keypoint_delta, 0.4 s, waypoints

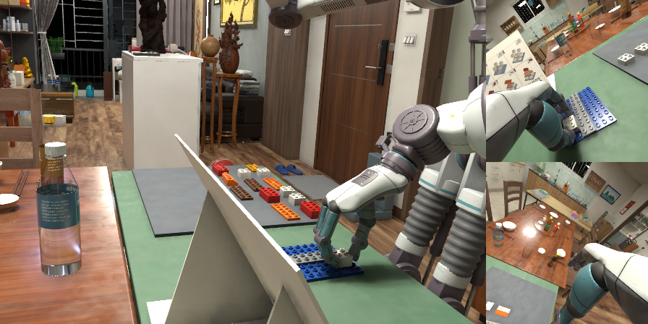R -93 -115 1280, 0 100 0, -98 0 -18, 119, tips 21 -14 152, 30 130 154, 6 130 155. L 199 363 790, -3 100 1, 92 3 38, 25, tips 21 -36 153, 34 -81 154, 8 -81 154. Camera 398, 1 25 97, 100 -5 0

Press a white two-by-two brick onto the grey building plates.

R499500500 L502498500483499494511500505t503471490i498515496m500515494
